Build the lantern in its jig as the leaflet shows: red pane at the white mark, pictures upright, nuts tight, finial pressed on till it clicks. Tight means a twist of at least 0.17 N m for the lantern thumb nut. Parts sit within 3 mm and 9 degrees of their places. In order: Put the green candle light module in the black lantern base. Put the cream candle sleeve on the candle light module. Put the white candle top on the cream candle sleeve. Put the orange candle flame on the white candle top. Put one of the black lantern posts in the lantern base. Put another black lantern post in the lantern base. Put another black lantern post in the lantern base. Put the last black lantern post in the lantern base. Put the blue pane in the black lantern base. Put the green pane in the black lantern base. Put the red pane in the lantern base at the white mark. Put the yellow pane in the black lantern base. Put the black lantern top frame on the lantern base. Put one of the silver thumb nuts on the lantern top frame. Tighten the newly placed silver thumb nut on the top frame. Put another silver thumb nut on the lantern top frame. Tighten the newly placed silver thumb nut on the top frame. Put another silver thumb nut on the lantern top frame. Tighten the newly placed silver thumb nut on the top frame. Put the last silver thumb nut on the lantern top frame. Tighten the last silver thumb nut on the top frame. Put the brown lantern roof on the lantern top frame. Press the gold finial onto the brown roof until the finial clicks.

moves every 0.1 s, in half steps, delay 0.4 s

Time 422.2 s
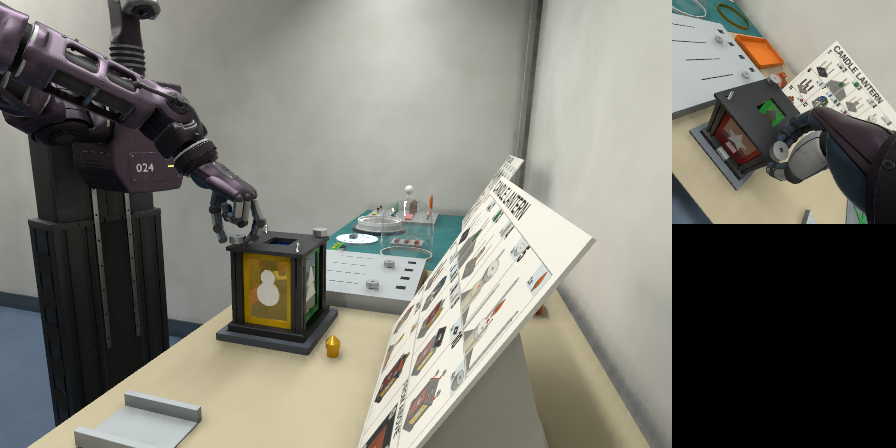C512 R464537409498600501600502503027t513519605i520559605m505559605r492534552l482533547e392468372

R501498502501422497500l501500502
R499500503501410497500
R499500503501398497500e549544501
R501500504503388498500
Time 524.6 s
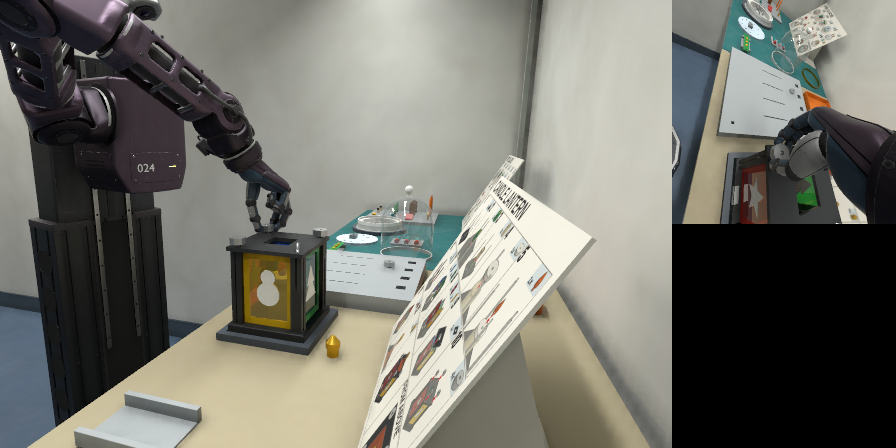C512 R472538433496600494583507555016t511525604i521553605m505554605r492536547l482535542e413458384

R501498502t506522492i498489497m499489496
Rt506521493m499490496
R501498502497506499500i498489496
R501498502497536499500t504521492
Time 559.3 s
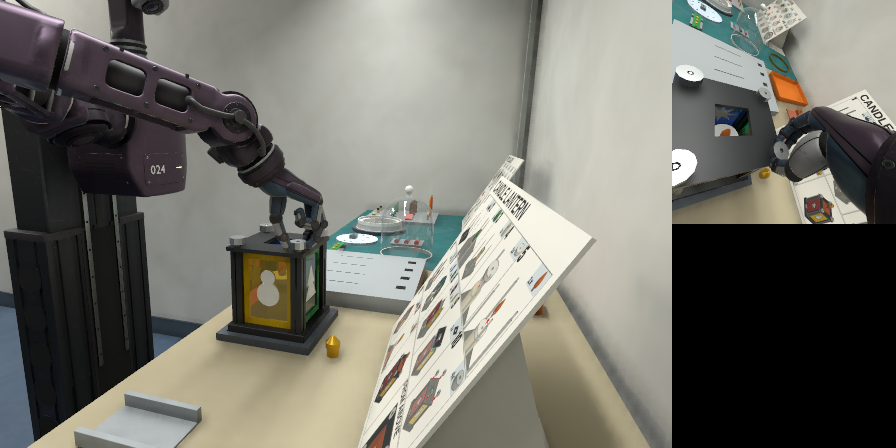C512 R488537401503600504590496544018t513525604i521556605m505556605r492534551l483533546e413476355

R503498501504616505500e589468544
R501498502504620505500e601430569
R501498502502616506500e601408593
R500496500501584504500e567428574
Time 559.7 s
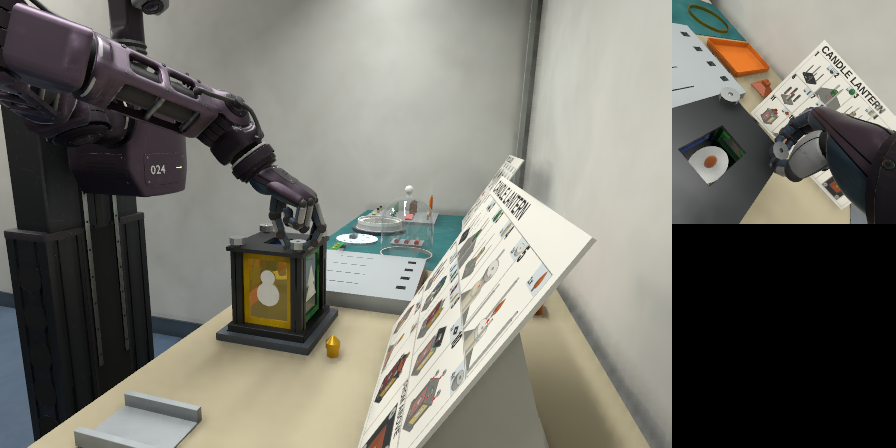C512 R488537401503600505598498483017t513525604i521556605m505555604r492534549l482533545e416476356

R500496500501540502500t501513496m500496498r500501499l500501499
R499496498500510500500
hold
hold
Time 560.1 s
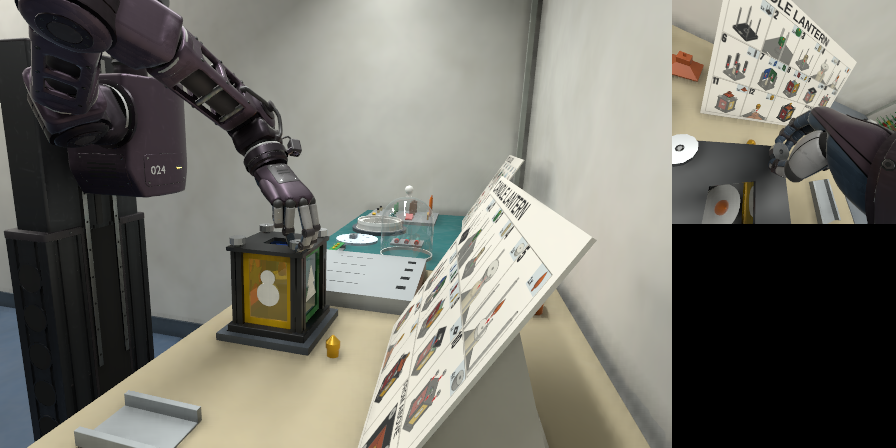C512 R489537402504600505557502418018t513524604i520555605m505554604r492535548l482534544e435465368

hold
R498498501500496500500t501509498i500497499m500498499e496492501
R498498501500484500500t500501500i500499500m500499500e489488497
R500496500497446499500t500498500i500502500m500502500
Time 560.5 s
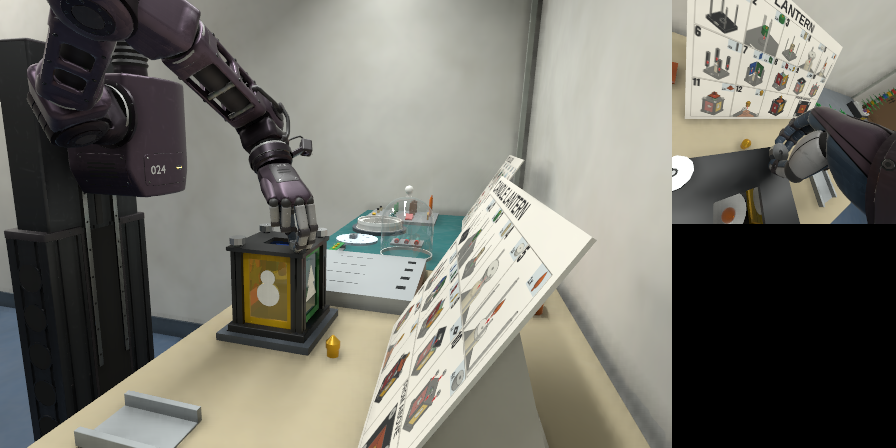C512 R489537402504600505550502413018t512524604i520554605m505554604r492536547l482535543e439461373

R498498501497408497500t500498500i500503500m500503500
R497498503496388495500e405562418
R497500503496384495500i500501500m500501500e395594415
R499500498496386495500t500499500e402586434
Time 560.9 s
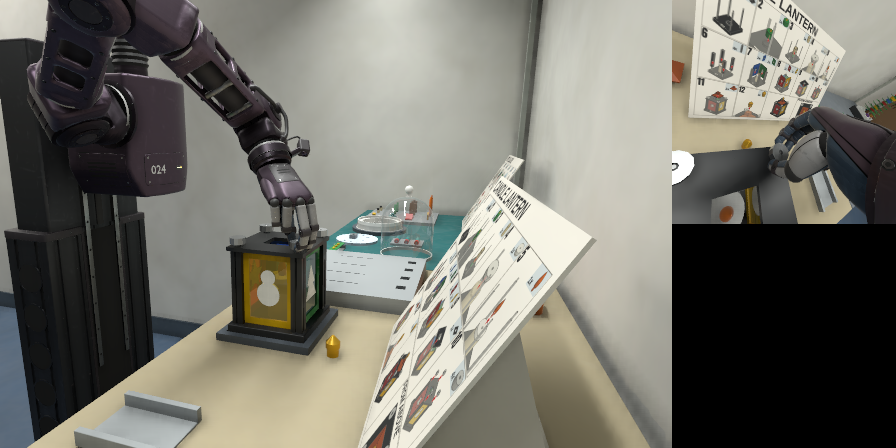C512 R489537402504600505556502417020t513522604i520555605m505554604r492536547l482535543e438460373

R500500500496390495500r500500501l500500501
R499498503498400494500
R499498504498412494500
R501498502498420494500e492510496
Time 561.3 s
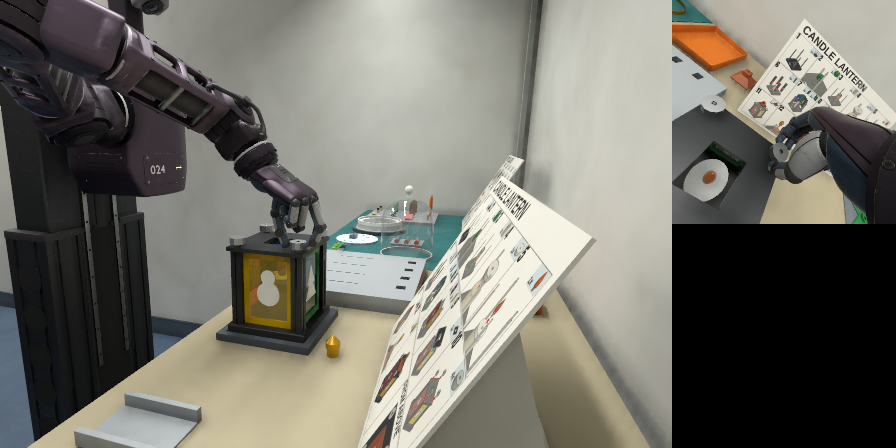C512 R488537402503600504598498478024t513521604i520557605m505557604r492536547l482535543e422469360

R502498499499422496500i500498500
R502498499499420496500i500499500
R501498502499414496500
R497500505498402494500
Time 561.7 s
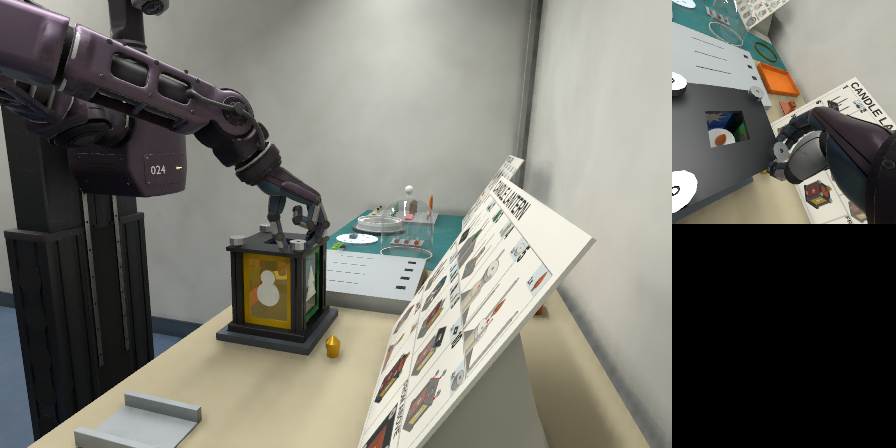C512 R488537401503600504590496543025t513520604i520558605m505557604r492536548l482535544e413474355

R497500505498390494500e566524520
R499500504496384495500i499498500
R501498504496390495500
R499498503499428496500
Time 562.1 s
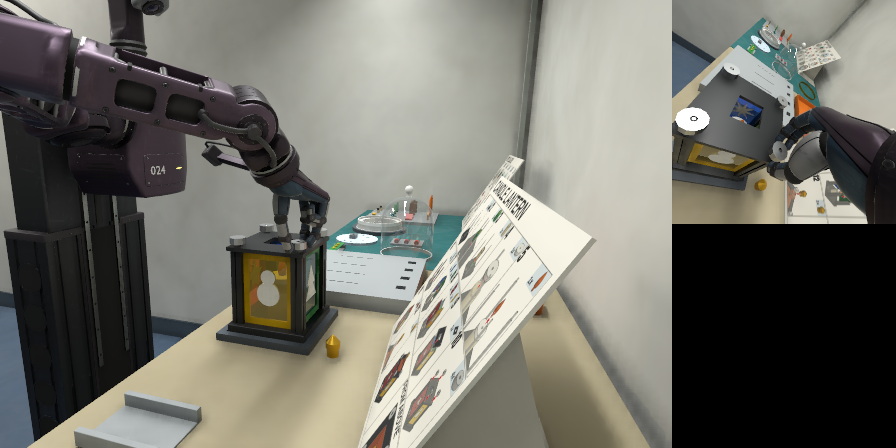C512 R489537401503600504553495585025t513520604i520558605m505557604r492536548l482535544e416480355

R499498503499470498500
R496500501497494499500i501500500
R498500501
hold
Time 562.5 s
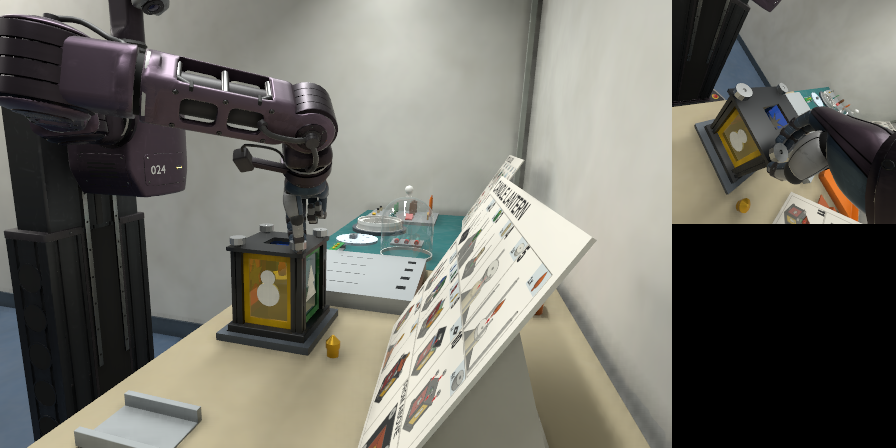C512 R489537402503600505480496598024t513520604i519557605m505557604r492536548l482535544e430484360

hold
Rt500505500i500496500m501497501r500498508l501498506
hold
Rt500505500i499500500m500502501
Rt500502500i499498500m500499500
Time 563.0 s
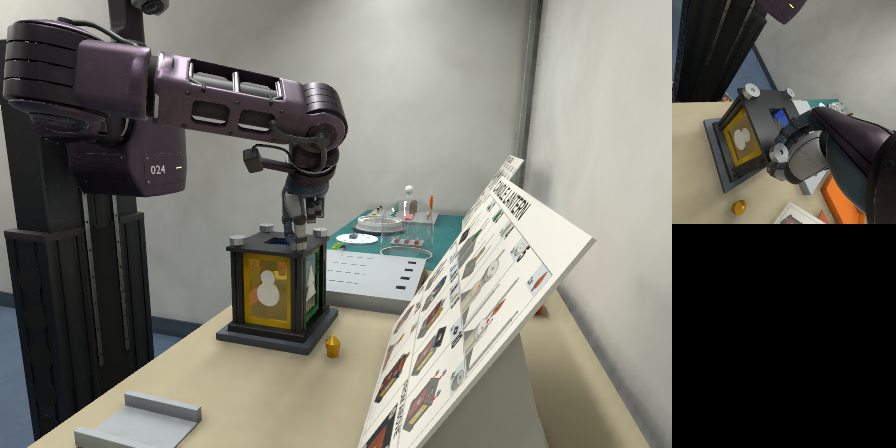C512 R489537401504600505474496597024t513520604i520557605m505557604r492536548l482535544e433485362

Rt500507498i499496499m500496499r500500499
Rt501512497i499492498m500493498r500500497l500500498
Rt501514495i499491497m500493497
Rt501515495i499490497m500492497r500500497l501500498
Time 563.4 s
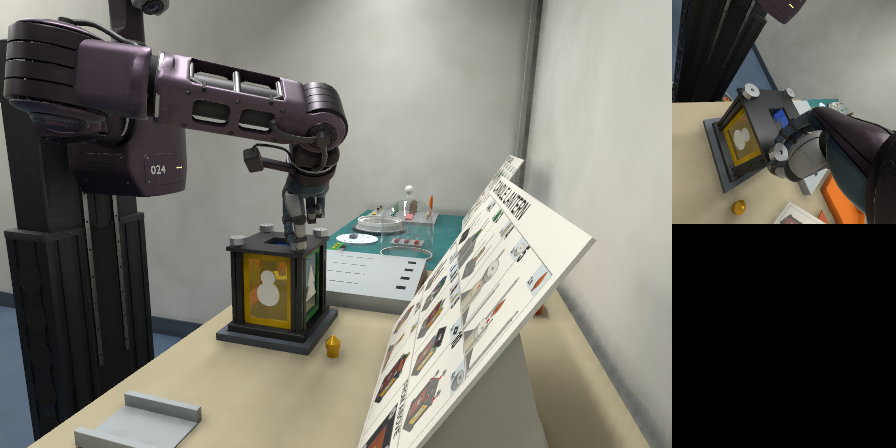C512 R489537401504600505474496597021t513522605i520556606m505556605r492534555l482533549e433485362

R501500502500508500500t501514496l501500498
R501500502501546502500r500500498e465490482
R500500500501588504500r500500498l500500498
R500498500504612505500
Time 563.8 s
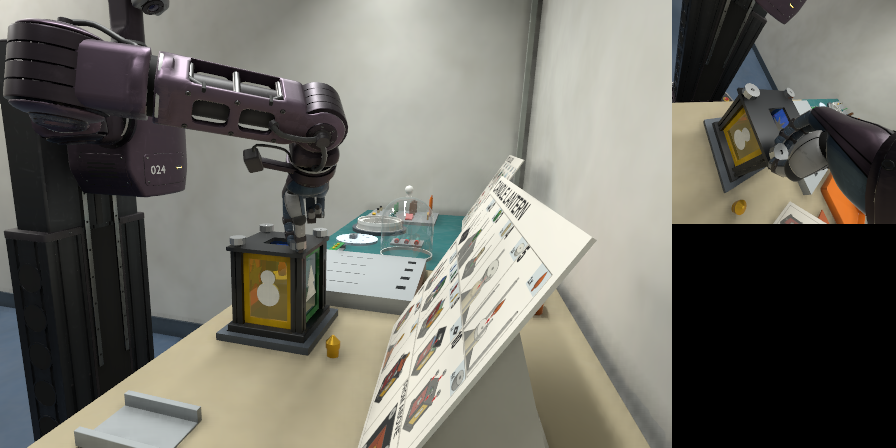C512 R489537401504600505474496597018t513524604i520555605m505555605r492534553l482533548e433485362

R500500500506618504500i498492498r500500498l500500498e421478472
R500500500505604503500
R500500500503592503500
R501500502503584503500i498491497m499492497r499501499l500501499
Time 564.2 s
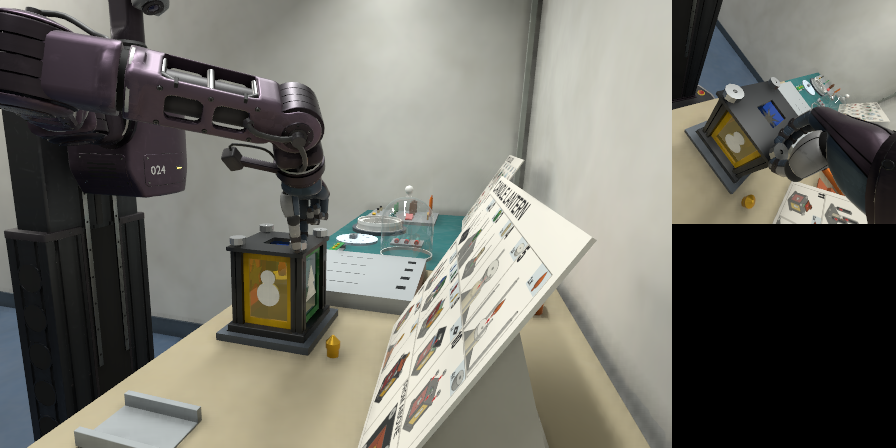C512 R489537401503600504514496599018t513524604i521554605m506556605r492533551l483533546e427484359

R501500502503580503500e483482499
R501500502503576503500e488508496
R500500500503578503500r500501499l500501499
R500500500503590503500
